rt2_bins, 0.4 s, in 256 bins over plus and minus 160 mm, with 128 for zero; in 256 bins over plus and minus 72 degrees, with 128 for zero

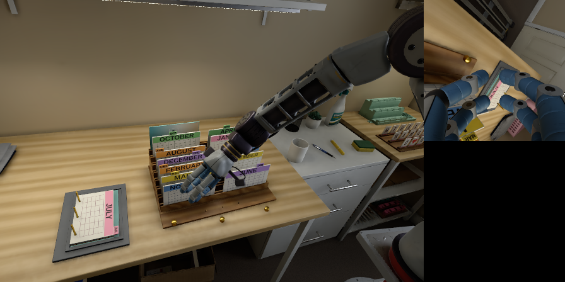R 885 -246 939, 68 26 -69, 43 62 66, 12, tips 18 -14 146, 18 14 147, -18 14 147, -18 -14 147. Base. Camera 950 209 1458, -19 -79 -58, -98 16 10

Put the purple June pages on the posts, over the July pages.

0 42 92 141 99 152 159 230 128 128 128 128 128 128 128 128 128 128 128 128 128 128 128
